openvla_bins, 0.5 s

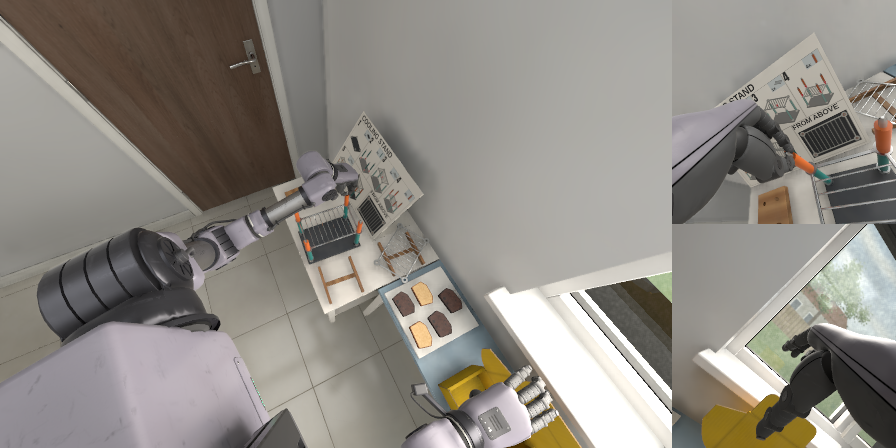R 339 330 500, 65 18 74, 66 -62 -43, 96, tips 15 -12 123, 26 105 124, 5 106 125, -16 106 122, -40 102 103. L 39 -113 856, 4 42 91, -82 53 -21, 0, tips 14 -36 124, 21 -54 125, 5 -45 63, -12 -43 56, -28 -40 51. Base. Head 55 65. Camera 1722, 0 -43 -90

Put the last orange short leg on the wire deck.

128 128 128 128 128 128 255 128 128 128 128 128 128 128 128 128 128 128 128 128 128 128 128 125 123 128 128 128 14 128 133 128 128 122 128 128 128 129 128 128 128 128 128 128 128 128 128 128 128
